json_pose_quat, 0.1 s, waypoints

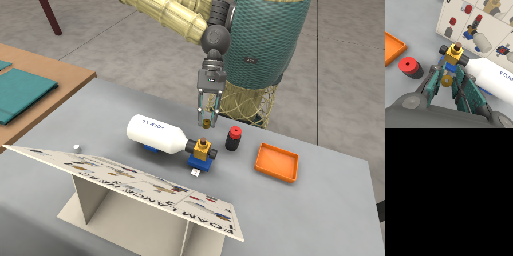R 693 -67 107, 65 16 -75, 24 -97 0, 24. Camera 1109 20 563, -62 -20 -76, -34 94 4
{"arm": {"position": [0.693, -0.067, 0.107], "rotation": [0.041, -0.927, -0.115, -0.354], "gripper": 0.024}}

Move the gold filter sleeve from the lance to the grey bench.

{"arm": {"position": [0.674, -0.070, 0.064], "rotation": [0.039, -0.929, -0.111, -0.350], "gripper": 0.000}}
